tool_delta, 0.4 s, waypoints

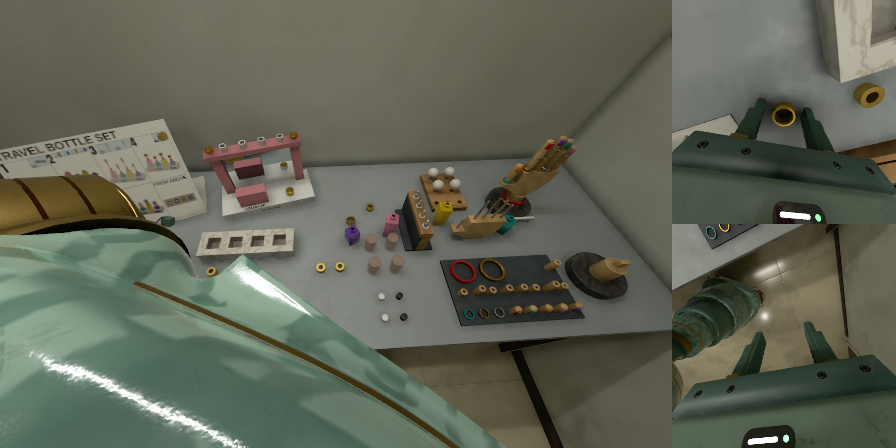R 479 392 -45, -1 100 0, 100 0 -7, 54. L -464 652 281, 1 100 0, 88 -1 -48, 50. Base. Head 35 56. Camera 664, 0 83 56, 100 0 0

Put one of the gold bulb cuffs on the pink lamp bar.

R500500500 L499500500500500500470 B500500500 E500500
